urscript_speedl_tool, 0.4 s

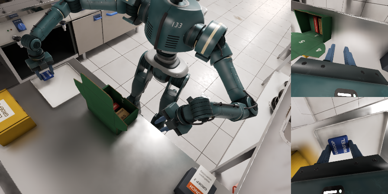R -450 755 668, 1 100 0, 70 0 71, 56. L 142 618 329, -43 89 16, 64 42 -65, 29. Base. Camera 806, 10 79 60, 99 -13 0

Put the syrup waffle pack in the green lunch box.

speedl(in_tool([-0.129, 0.083, -0.099, 0.01, 0.00, 0.04]), a=5) # right
rq_move(130) # right
speedl(in_tool([0.000, 0.000, 0.000, 0.00, 0.00, 0.00]), a=5) # left
rq_move(189) # left
set_base([0.000, 0.000, 0.000])
